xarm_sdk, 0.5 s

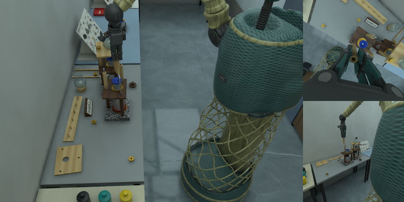R 670 -294 1224, 0 -3 -100, -12 -99 3, 17. Base. Camera 993 786 1972, -32 -65 -69, -91 42 2
arm.set_servo_cartesian([670.1, -294.4, 1224.3, 178.3, -0.3, -6.7])
arm.set_gripper_position(131)
base.move(0.0, 0.0, 0.0)

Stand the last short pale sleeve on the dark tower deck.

arm.set_servo_cartesian([663.2, -293.3, 1188.7, 178.3, -0.4, -6.7])
arm.set_gripper_position(65)
